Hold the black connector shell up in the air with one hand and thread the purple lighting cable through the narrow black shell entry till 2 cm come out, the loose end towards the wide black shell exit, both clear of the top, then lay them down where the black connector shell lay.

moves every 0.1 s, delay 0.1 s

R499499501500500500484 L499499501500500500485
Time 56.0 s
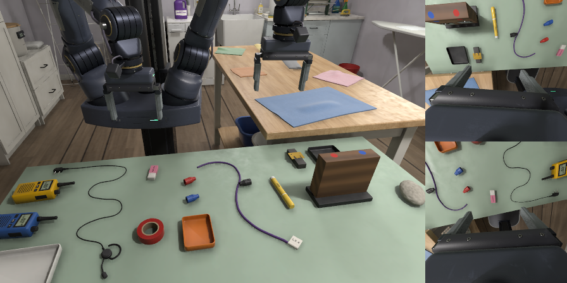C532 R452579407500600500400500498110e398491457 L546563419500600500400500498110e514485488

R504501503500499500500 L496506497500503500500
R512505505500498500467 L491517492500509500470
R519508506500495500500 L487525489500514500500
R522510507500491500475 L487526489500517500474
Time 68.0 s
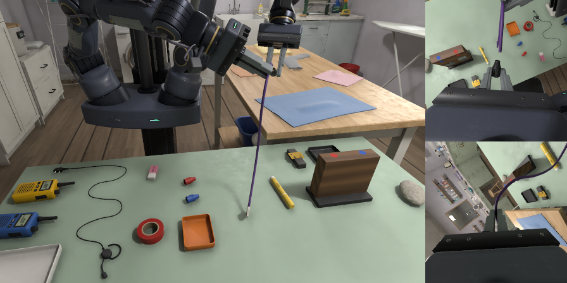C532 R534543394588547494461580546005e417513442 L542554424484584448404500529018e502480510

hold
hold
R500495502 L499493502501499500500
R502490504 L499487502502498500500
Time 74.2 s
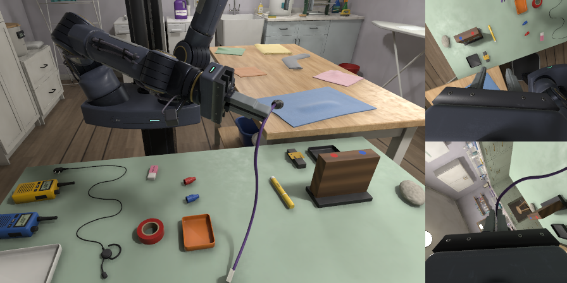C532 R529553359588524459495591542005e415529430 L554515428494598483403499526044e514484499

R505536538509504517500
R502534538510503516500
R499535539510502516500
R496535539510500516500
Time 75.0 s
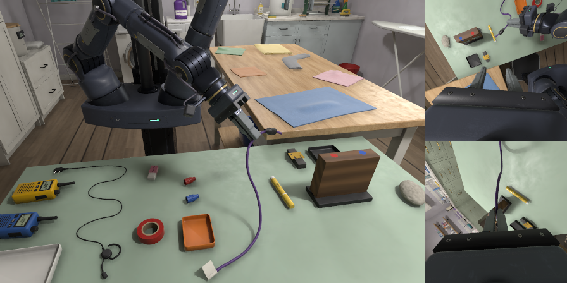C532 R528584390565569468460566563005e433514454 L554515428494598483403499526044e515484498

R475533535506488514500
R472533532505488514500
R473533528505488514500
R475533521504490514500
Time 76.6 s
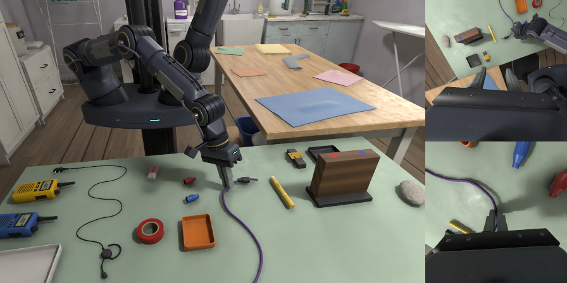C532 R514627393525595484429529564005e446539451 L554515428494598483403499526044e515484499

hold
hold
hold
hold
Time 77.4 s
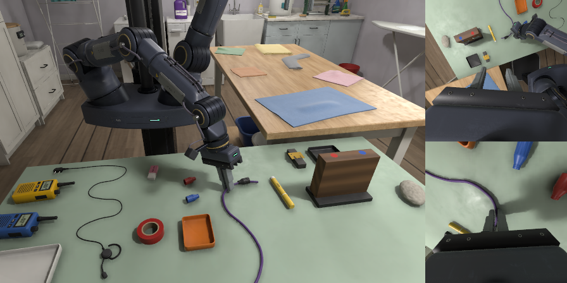C532 R514627393525595483430530565014e446540451 L554515428494598483403499526044e515484498

R499499501
R499497501500500500512
R496488503
R493478505
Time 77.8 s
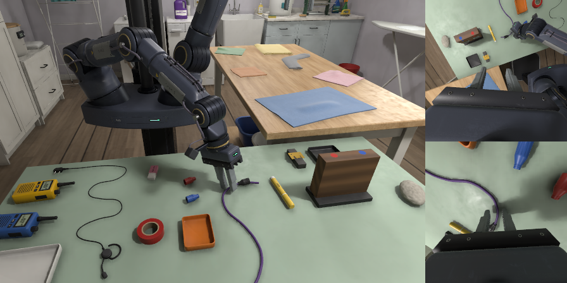C532 R514627392525595483430530565032e446540451 L554515428494598483403499526044e515484498

R491466507
R490462508
R490462507
R490464507
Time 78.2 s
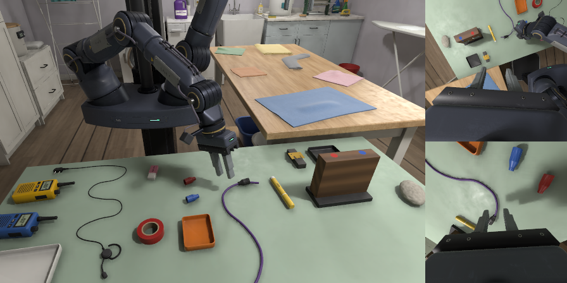C532 R511615395525595483430530564032e443529454 L554515428494598483403499526044e515484499

R491470507
R493475506
R495486503
R498494502
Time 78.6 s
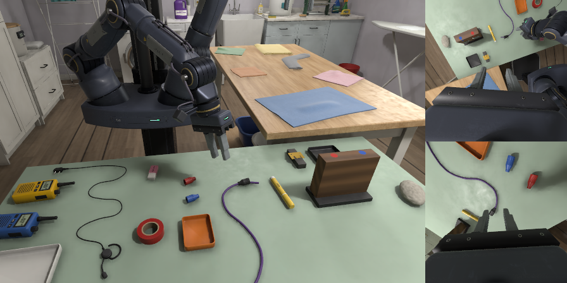C532 R508602397525595483430530564032e439519458 L554515428494598483403499526044e515484498

R499499501
hold
hold
hold
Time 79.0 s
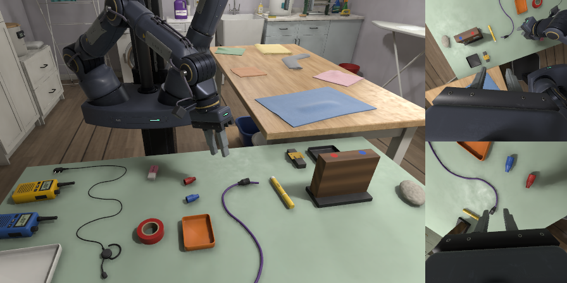C532 R508601397525595483430530565032e439518458 L554515428494598483403499526044e515484498

hold
hold
hold
hold
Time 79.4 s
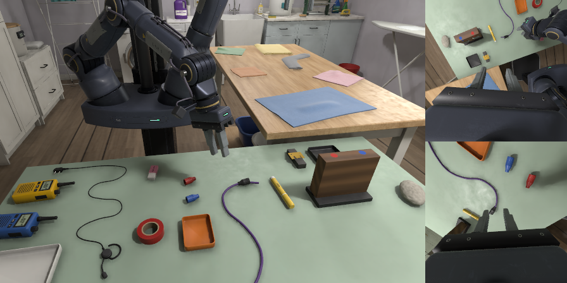C532 R508601397525595483430530565032e439518458 L554515428494598483403499526044e515484498

hold
hold
hold
hold
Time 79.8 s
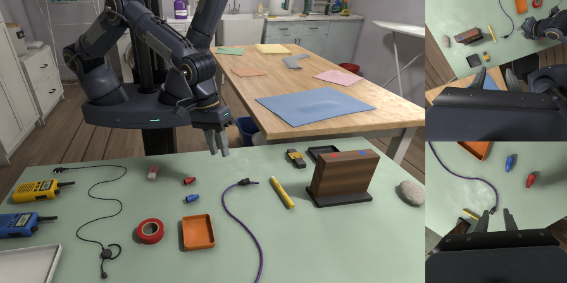C532 R508601397525595483430530565032e439518458 L554515428494598483403499526044e515484498

done
